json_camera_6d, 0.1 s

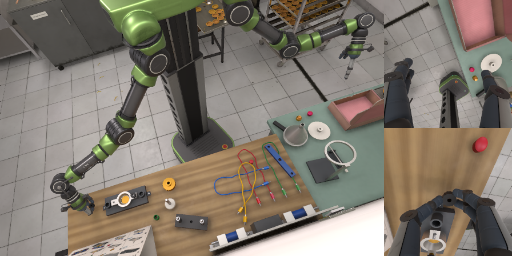R -522 404 1151, 11 49 87, -53 -71 46, 17, tips 0 -17 145, 12 17 147, -12 17 147. L 840 -340 1222, 15 49 86, -18 87 -47, 126, tips 0 75 145, 12 -74 147, -12 -74 147. Base. Camera 2047, -10 -49 -87
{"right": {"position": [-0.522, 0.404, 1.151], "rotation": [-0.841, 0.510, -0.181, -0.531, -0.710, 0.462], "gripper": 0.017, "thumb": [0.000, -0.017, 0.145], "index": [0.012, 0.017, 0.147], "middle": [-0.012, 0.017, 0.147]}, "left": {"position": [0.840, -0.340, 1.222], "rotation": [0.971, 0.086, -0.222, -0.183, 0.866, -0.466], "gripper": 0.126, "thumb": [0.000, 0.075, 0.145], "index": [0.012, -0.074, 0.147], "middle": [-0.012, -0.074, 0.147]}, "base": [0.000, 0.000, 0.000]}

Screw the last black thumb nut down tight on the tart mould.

{"right": {"position": [-0.498, 0.384, 1.124], "rotation": [-0.717, 0.644, -0.266, -0.687, -0.592, 0.421], "gripper": 0.002, "thumb": [0.000, -0.004, 0.140], "index": [0.012, 0.005, 0.143], "middle": [-0.012, 0.007, 0.143]}, "left": {"position": [0.840, -0.340, 1.222], "rotation": [0.971, 0.087, -0.221, -0.183, 0.866, -0.466], "gripper": 0.126, "thumb": [0.000, 0.075, 0.145], "index": [0.012, -0.074, 0.147], "middle": [-0.012, -0.074, 0.147]}, "base": [0.000, 0.000, 0.000]}
